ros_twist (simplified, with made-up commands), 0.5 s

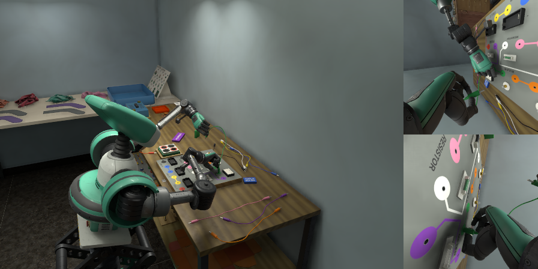R 614 147 847, 64 -43 -64, 56 83 1, 13, tips 18 27 106, 17 67 107, 6 43 74, -10 40 64, -22 40 58. L 621 290 1001, 69 -32 -65, 43 91 0, 1, tips 19 -35 106, 19 -56 107, 6 -45 63, -10 -43 55, -22 -42 50. Base. Camera -35 -1048 1667, 38 83 -41, 91 -41 0

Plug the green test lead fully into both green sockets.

right_twist: {linear: {x: -0.042, y: -0.037, z: 0.141}, angular: {x: 0.03, y: 0.06, z: 0.08}}
right_gripper: {position: 0.013}
right_thumb: {thumb_x: 0.000, thumb_y: 0.000, thumb_z: 0.000}
right_index: {index_x: 0.000, index_y: 0.000, index_z: 0.000}
right_middle: {middle_x: 0.000, middle_y: 0.000, middle_z: 0.000}
right_ring: {ring_x: 0.000, ring_y: 0.000, ring_z: 0.003}
right_little: {little_x: 0.001, little_y: -0.002, little_z: 0.003}
left_twist: {linear: {x: 0.007, y: -0.074, z: -0.048}, angular: {x: 0.00, y: 0.00, z: 0.00}}
left_gripper: {position: 0.000}
left_thumb: {thumb_x: 0.000, thumb_y: 0.000, thumb_z: 0.000}
left_index: {index_x: 0.000, index_y: 0.000, index_z: 0.000}
left_middle: {middle_x: 0.000, middle_y: 0.000, middle_z: 0.000}
left_ring: {ring_x: 0.000, ring_y: 0.000, ring_z: 0.000}
left_little: {little_x: 0.000, little_y: 0.000, little_z: 0.000}
cmd_vel: {linear: {x: 0.000, y: 0.000}, angular: {z: 0.000}}
